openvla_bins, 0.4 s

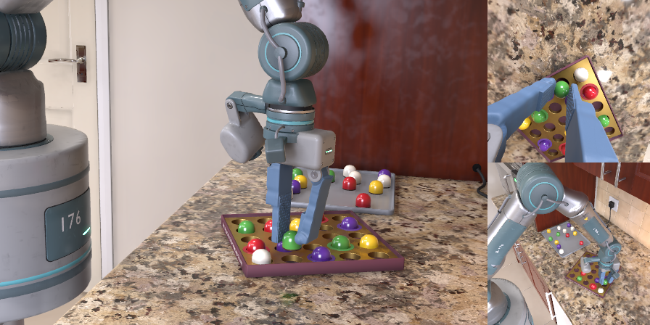R 56 97 950, -4 97 23, -82 -16 55, 24. Camera 361, 2 -97 -23

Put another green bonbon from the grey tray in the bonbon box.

129 141 132 128 128 128 67
